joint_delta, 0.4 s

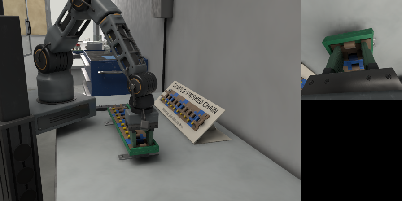R joints 89 39 106 0 36 -144, 69 -446 69, 0 1 -100, -82 57 1, 42. Torso joints 584. Base. Camera -567 -981 459, 75 59 -29, 62 -78 2

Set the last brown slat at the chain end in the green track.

R502499502501495497510 B500500500
